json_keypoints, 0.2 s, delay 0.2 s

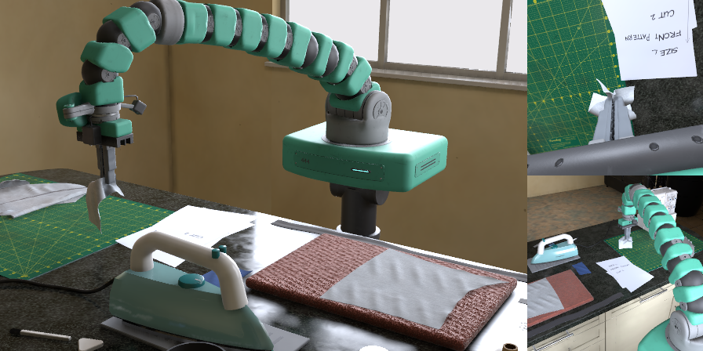R 728 -204 137, -1 0 -100, -3 100 0, 2. Camera 1710 856 556, -79 -54 -28, -57 82 0
{"arm": {"points": [729.7, -204.1, 257.2, 728.7, -214.6, 137.1, 728.0, -192.6, 137.2]}}

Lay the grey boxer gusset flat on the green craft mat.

{"arm": {"points": [723.7, -272.7, 240.0, 723.2, -282.9, 120.0, 722.6, -262.9, 120.0]}}
